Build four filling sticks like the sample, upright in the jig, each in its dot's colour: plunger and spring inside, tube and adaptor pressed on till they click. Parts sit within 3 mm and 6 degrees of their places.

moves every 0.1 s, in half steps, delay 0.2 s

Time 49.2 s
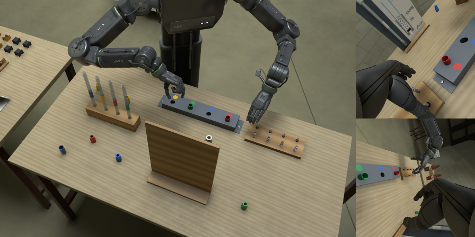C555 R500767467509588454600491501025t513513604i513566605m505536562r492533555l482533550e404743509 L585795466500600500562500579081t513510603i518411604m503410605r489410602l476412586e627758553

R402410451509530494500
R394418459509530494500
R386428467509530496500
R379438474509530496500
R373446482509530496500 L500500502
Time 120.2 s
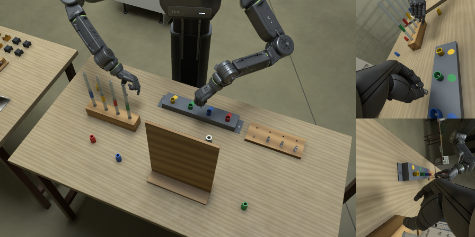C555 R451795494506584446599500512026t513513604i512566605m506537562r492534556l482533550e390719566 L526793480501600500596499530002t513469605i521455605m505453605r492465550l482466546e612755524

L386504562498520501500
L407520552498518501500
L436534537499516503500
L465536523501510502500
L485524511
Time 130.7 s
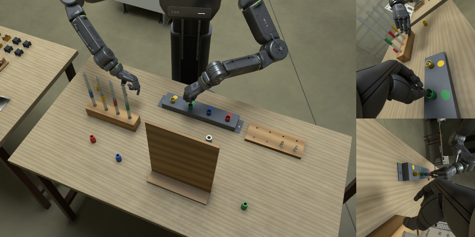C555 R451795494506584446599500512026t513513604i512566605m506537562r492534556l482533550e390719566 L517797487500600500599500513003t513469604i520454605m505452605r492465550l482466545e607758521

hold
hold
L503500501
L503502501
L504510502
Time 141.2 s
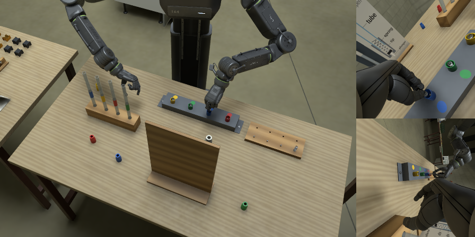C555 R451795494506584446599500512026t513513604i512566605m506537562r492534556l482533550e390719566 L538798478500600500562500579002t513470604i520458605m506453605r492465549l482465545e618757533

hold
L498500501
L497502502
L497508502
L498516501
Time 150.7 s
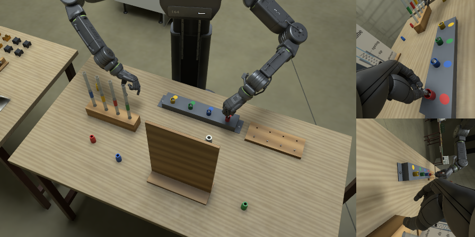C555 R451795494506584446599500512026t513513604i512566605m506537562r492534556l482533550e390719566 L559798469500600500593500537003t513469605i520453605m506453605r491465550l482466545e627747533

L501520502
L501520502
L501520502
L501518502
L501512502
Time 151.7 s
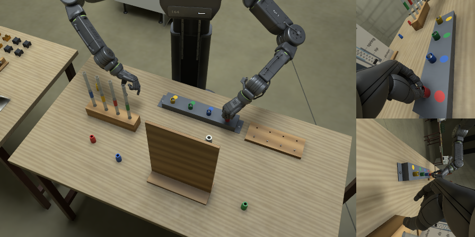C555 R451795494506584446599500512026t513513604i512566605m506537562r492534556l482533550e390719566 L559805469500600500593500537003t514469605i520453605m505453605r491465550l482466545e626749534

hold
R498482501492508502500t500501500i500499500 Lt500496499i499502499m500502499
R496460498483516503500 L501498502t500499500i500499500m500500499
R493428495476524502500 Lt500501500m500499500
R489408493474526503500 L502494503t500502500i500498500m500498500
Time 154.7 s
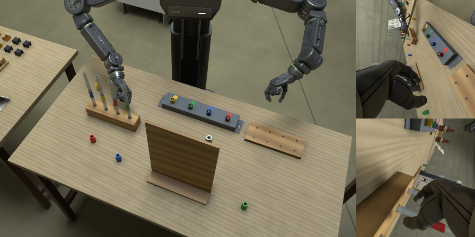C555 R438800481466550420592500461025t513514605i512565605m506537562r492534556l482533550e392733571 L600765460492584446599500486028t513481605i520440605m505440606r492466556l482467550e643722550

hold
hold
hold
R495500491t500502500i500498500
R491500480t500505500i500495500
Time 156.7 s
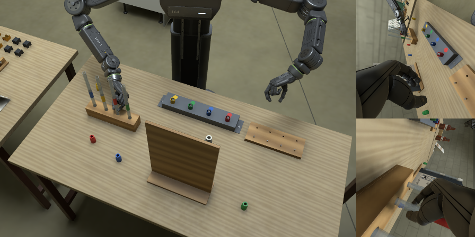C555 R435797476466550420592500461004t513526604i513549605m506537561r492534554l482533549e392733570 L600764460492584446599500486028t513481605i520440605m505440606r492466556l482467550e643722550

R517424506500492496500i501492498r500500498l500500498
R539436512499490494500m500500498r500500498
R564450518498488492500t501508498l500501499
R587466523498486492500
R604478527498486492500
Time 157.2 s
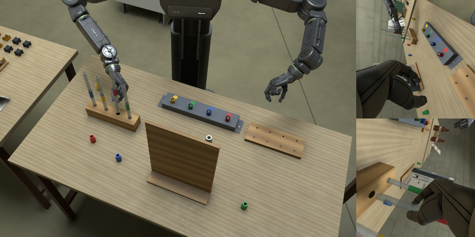C555 R438783476469550419593499464004t512526604i513548606m506537557r492534551l482533546e390724572 L600764460492584446599500486028t513481605i520440605m505440606r492466556l482467550e643722550

R616488528499486491500i501492497r500501499l500500499
R619494526499486491500
R620498520499486491500e523542440
R621500513498486492500
R622500503498484492500
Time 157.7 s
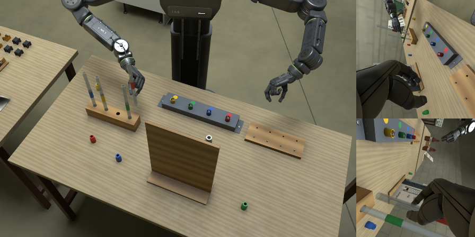C555 R459778481480551416596493472004t513526604i513548606m506537556r492535550l482534545e391728567 L600764460492584446599500486028t513481605i520440605m505440606r492466556l482467550e643722550

R622498494499484491500
R622498487499484491500
R620498479499486491500
R618498473499486491500
R618498468499486491500e574540416
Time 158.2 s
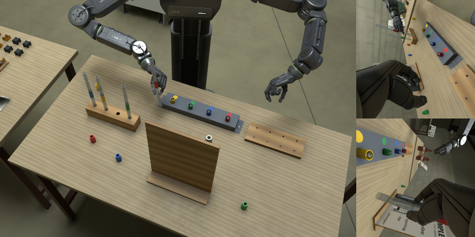C555 R484778481491551415598487482004t513526604i513548606m506537556r492535550l482534545e399739553 L600765460492584446599500486028t513481605i520440605m505440606r492466556l482467550e643722550

R618498468498486489500e578534420
R619498470497486490500
R618498476497486490500
R620498479498486492500
R620496483499486491500
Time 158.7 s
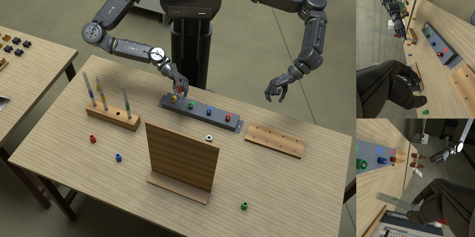C555 R509778474503551414598481492004t513526604i513548606m506537556r492535550l482534545e414748536 L600765460492584446599500486028t513481605i520440605m505440606r492466556l482467550e643722550

R620498488499484491500
R618502492499484491500e591520458
R611506496499486491500e589520467
R597516497499486491500e580524479
R580526498499486491500e569530495
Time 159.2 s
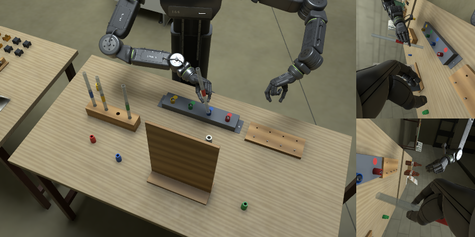C555 R534778470514550414597475502004t513526604i513548606m506537556r492535550l482534545e433753525 L600765460492584446599500486028t513481605i520440605m505440606r492466556l482467550e643722550

R556534500498488492500e550532506
R533538501499490494500
R514528501
R504516502
hold
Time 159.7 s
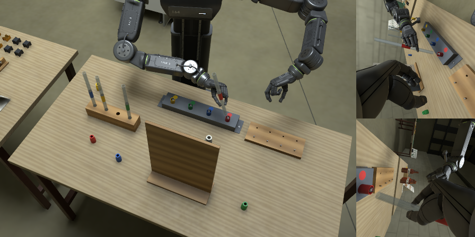C555 R550783469523548415595471510004t513526604i513548606m506537556r492535550l482534545e446759523 L600765460492584446599500486028t513481605i520440605m505440606r492466556l482467550e643722550

hold
hold
hold
R499498503
R501500502
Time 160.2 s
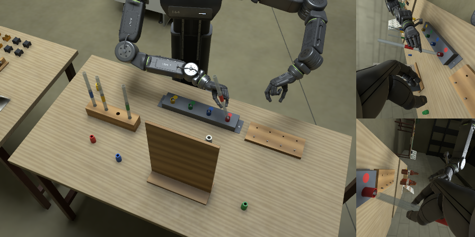C555 R551786470526548416595470512004t513526604i513548606m506537556r492535550l482534545e447760524 L600765460492584446599500486028t513481605i520440605m505440606r492466556l482467550e643722550

R501504502
R501508502
R501508502
R504504502
R504502502
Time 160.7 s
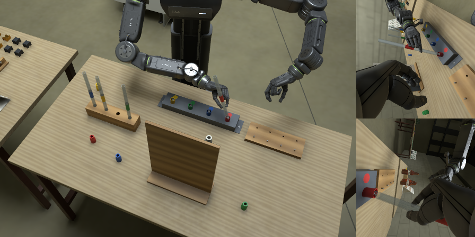C555 R552786469526548416595470512004t513526604i513548606m506537556r492535550l482534545e448761525 L600765460492584446599500486028t513481605i520440605m505440606r492466556l482467550e643722550

R506500503
R504502502
R501504502
R497508502
R495508503
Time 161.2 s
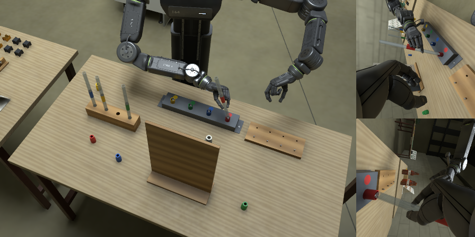C555 R553787470526548416595470512004t513526604i513548606m506537556r492535550l482534545e449762525 L600765460492584446599500486028t513481605i520440605m505440606r492466556l482467550e643722550

R495506503
hold
hold
hold
hold
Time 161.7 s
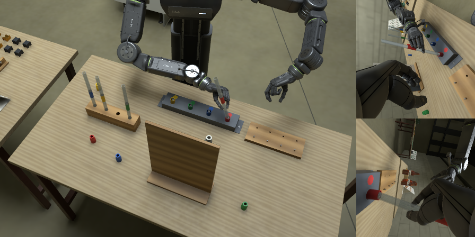C555 R553789470526548416595470512004t513526604i513548606m506537556r492535550l482534545e449763526 L600765460492584446599500486028t513481605i520440605m505440606r492466556l482467550e643722550

hold
R499498503t501510498i501490497
R505498501499500505500t502515495i503485494m500500499
R510498501501500513500t502520494i503481492m500500498r499501499l500501499
R514498501501500518500t502520493i504480491r499501498
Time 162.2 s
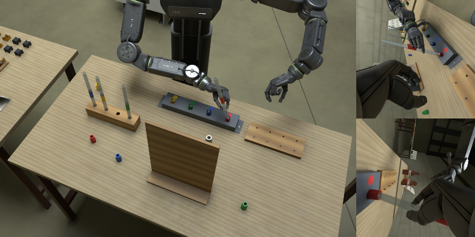C555 R553789470526548416595470512004t513526604i513548606m506537556r492535550l482534545e449763526 L600765460492584446599500486028t513481605i520440605m505440606r492466556l482467550e643722550

R514496501500500521500t502519493m500500498
R515496503501500522500r500501498l500501499
R514496501501500522500i503481492m500501498
R515498503501500522500
R514500501501500522500
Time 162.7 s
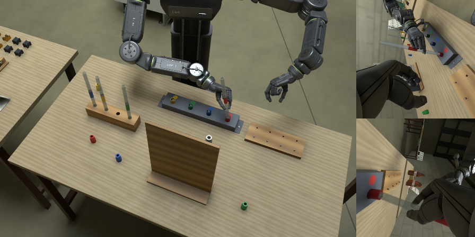C555 R555789469521550416597479511002t513528605i513547606m506537554r491536548l482535544e452756520 L600765460492584446599500486028t513481605i520440605m505440606r492466556l482467550e643722550

R515500503503500521500
R513502502502500520500
R506506503
R502508503
R499512503
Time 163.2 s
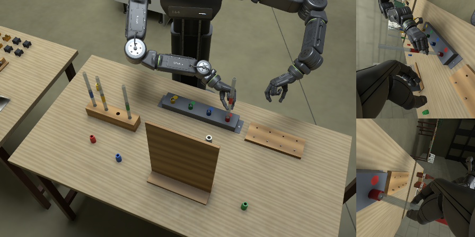C555 R559789469512554417599495511003t513528605i515547606m506538552r491536547l482536543e458748514 L600765460492584446599500486028t513481605i520440605m505440606r492466556l482467550e643722550

R498512504
R498514504
R498514504
hold
Rt505519493
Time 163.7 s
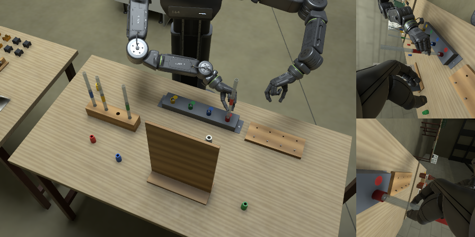C555 R559791469511554417599498511003t513528605i515547606m506538552r491536547l482536543e460749514 L600765460492584446599500486028t513481605i520440605m505440606r492466556l482467550e643722550

R498506501
R498506501
hold
hold
Rt504512496i500488495
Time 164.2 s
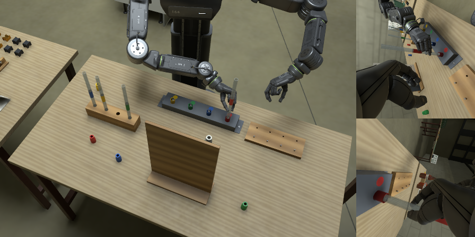C555 R559792469511554417599498511003t511528604i515547606m506538552r491536547l482536543e460749514 L600765460492584446599500486028t513481605i520440605m505440606r492466556l482467550e643722550

R498506504t501502499i500498499
Rt500499500i501501500
Rt501499500i501501500
Rt501498500i501502500
R497498506t501498500i500502500
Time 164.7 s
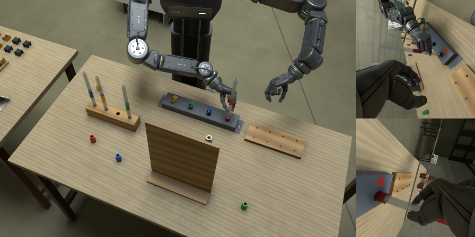C555 R559793469511554417599498511005t510526604i514549606m506538552r491536547l482536543e460750514 L600765460492584446599500486028t513481605i520440605m505440606r492466556l482467550e643722550

R494498522t502493500i500509500m500499503r500499502l500499502e497498499
R489498541500502500500t502489500i499513500m500499505
R469498558500508500500t501490500i498513499r500498505l501498504
R444500567498514501500t500495500m499500505r500500503l500499502
R413502562498518501500m499500505r500500503l501498503
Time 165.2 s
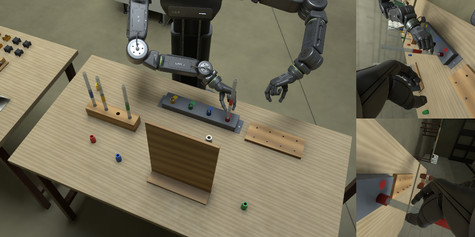C555 R559793472510554417599498511015t512519605i515557606m506537555r492536549l481535544e459750514 L600765460492584446599500486028t513481605i520440605m505440606r492466556l482467550e643722550

R387504549498522501500r500500502l501499502
R371506536498522501500l501499502e400512542
R362506525498524501500m500500501r500500502e394504545
R359506520498524501500l500500501e394496548
R358506518498524501500r500500501l500500501e395492554
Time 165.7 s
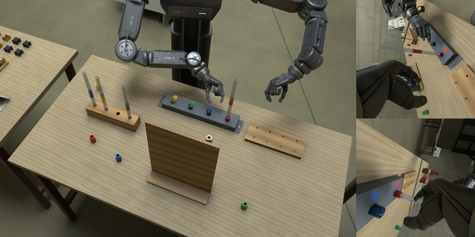C555 R541794483500554416600499499024t512514605i513565605m505537561r492535553l482532548e445755521 L600764460492584446599500486028t513481605i520440605m505440606r492466556l482467550e643722550

R358506518498524501500r500499501
R358504515497524502500
R358506515498524501500
R358506515499524503500e408470572
R357506516499524503500e413462574
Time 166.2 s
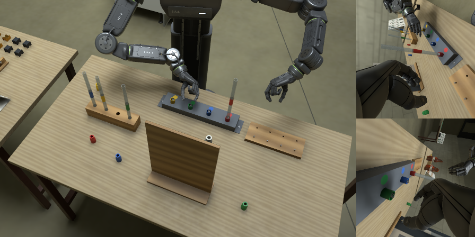C555 R513795486487553416599499483024t512514605i513565605m505537562r492534555l482532550e423753532 L600765460492584446599500486028t513481605i520440605m505440606r492466556l482467550e643722550

R358506515498522504500e420458577
R358506515497522502500e424454581
R359506517498524501500e433452583
R359506517498524501500e439448582
R359506517498524501500e447446580
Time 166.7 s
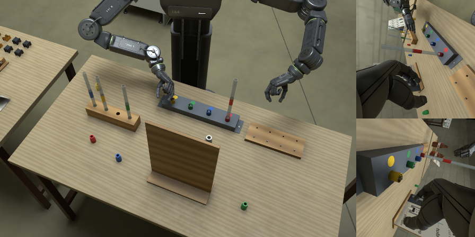C555 R483796489473552419595500468024t512514605i513565605m505537562r492534555l482532550e405746548 L600765460492584446599500486028t513481605i520440605m505440606r492466556l482467550e643722550

R359506517498522501500e454442576
R358504515498522501500
R358504515499524503500
R360506514499524503500
R362506513498524501500
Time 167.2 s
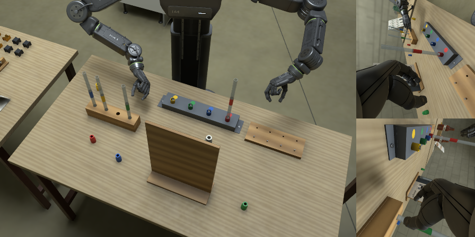C555 R454798493460552424589500454024t512514605i513565605m505537562r492534555l482532550e394735565 L600764460492584446599500486028t513481605i520440605m505440606r492466556l482467550e643722550

R362506509498524501500
R368504500498522501500
R379504491499522503500
R402502483498520501500
R428500479498516501500
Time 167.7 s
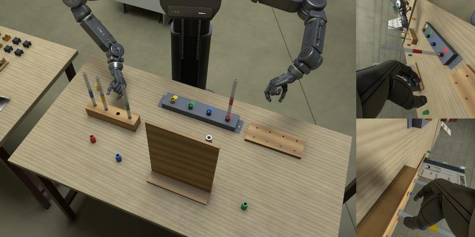C555 R428799495449551430581500441024t512514605i513565605m505537562r492534555l482532550e390725576 L600764460492584446599500486028t513481605i520440605m505440606r492466556l482467550e643722550

R458498483
R479498491
hold
hold
hold
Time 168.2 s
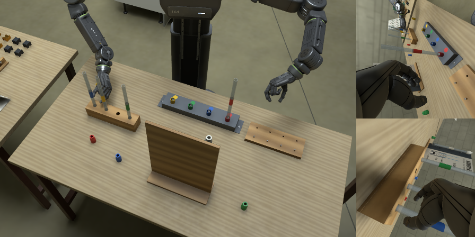C555 R411799491441550436574500432024t512514605i513565605m505537562r492534555l482532550e389723578 L599764460492584446599500486028t513481605i520440605m505440606r492466556l482467550e643722550

R493502495t500503500i499498500
R486504487t500505500i499495500
R483504482t500505500i500496500
R483502482t500505500i500495500
R488500488t500504500i500495500
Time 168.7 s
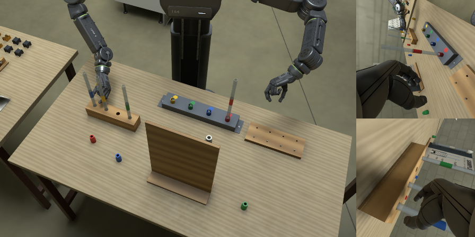C555 R410799491441550436573500432023t512515605i512564605m505537562r492534555l482532550e389723577 L600764460492584446599500486028t513481605i520440605m505440606r492466556l482467550e643722550

Rt500504500
Rt500504500i500495500
Rt500505500i500495500
Ri500495500
Rt500505500i500495500
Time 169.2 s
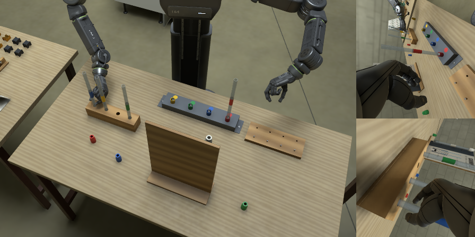C555 R408800488441550436573500432013t513522605i512558605m505537562r492534555l482532550e389724576 L599764460492584446599500486028t513481605i520440605m505440606r492466556l482467550e643722550

Rt500505500i501495500
R501496502t500505500i501495500
R501480502t500503499i500496499
R499458503t501506498i501494498m500500498r500500498l500501499
R499436503m500500497l501500498
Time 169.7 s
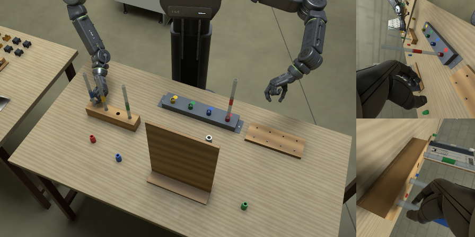C555 R408800488441550436573500432005t512527605i513552606m505537562r492534555l482532550e389724576 L600764460492584446599500486028t513481605i520440605m505440606r492466556l482467550e643722550

R500424504t501509498i501492498r500500497
R506416506499496498500m500500497l500500498
R512414509498490497500r500500498l500500498
R528428521497484495500
R546448531497480495500m500500498r500501498l500501499
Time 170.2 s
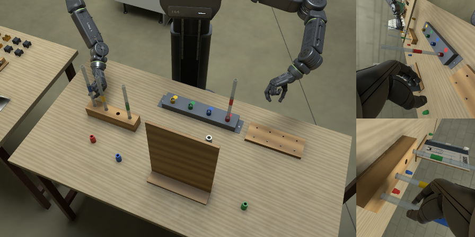C555 R408790488441550436573500432004t513528605i513551606m505537559r492534553l483532548e388717581 L599764460492584446599500486028t513481605i520440605m505440606r492466556l482467550e643722550

R568472534498480492500
R587488526498478492500
R604496511498478492500
R614498501498478492500
R619498493498478492500
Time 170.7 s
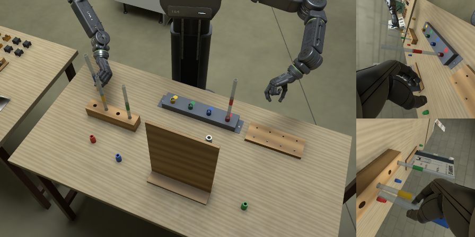C555 R418778493452551429581496442004t513528605i513551606m505537556r492535550l482534546e389711588 L600764461492584446599500486028t513481605i520440605m505440606r492466556l482467550e643722550

R621500490498478492500
R622500487498478492500
R620498483498478492500e510552429
R622498482498478492500
R621498481498478492500
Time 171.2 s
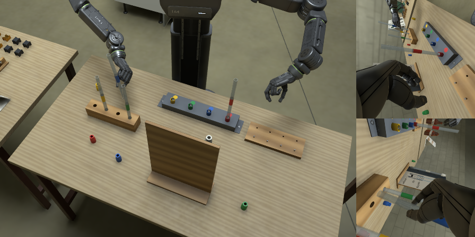C555 R440778491464552422588491454004t513528605i513551606m505537556r492535550l482534546e389719579 L600764460492584446599500486028t513481605i520440605m505440606r492466556l482467550e643722550

R621498481498478492500
R619498482498478492500
R619498482498478492500
R619500482498478492500
R620498483497478490500e550546415
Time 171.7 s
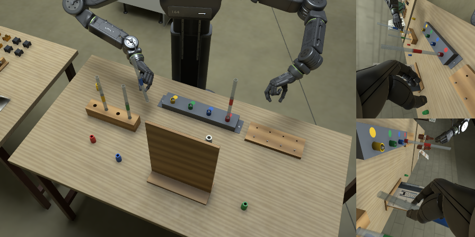C555 R468778486481552417594485469004t513528605i513551606m505537556r492535550l482534546e393730563 L600764460492584446599500486028t513481605i520440605m505440606r492466556l482467550e643722550

R620498483497478490500
R619498486496478493500
R619498486496478493500
R621498490498478492500
R620500491498478492500e573530430
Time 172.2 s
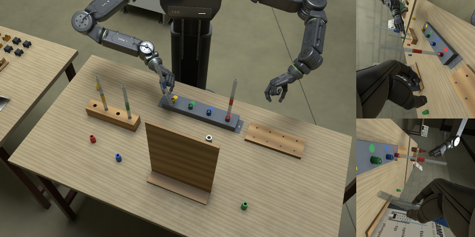C555 R493778482497551414596479484004t513528605i513551606m505537556r492535550l482534546e403740546 L600765460492584446599500486028t513481605i520440605m505440606r492466556l482467550e643722550

R618502492498478492500e576528435
R612508493498478492500e575528445
R598516494498478492500e567532461
R581526497498478492500e556534477
R555534498498480492500e538534494
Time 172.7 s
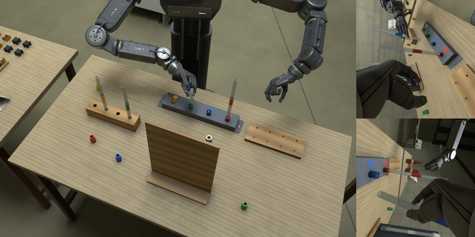C555 R518779479512550414597474499004t513528605i513551606m505537556r492535550l482534546e418747532 L600765460492584446599500486028t513481605i520440605m505440606r492466556l482467550e643722550

R533538501499484494500
R513528502
R504516502
hold
hold
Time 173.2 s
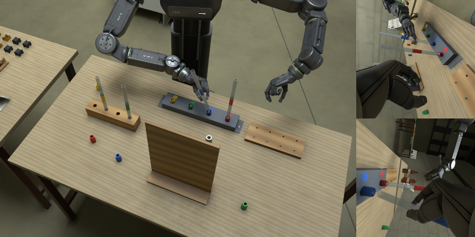C555 R531785479525548416595470511004t513528605i513551606m505537556r492535550l482534546e426754530 L600765460492584446599500486028t513481605i520440605m505440606r492466556l482467550e643722550

hold
hold
R496498500
R493498500
R493502500
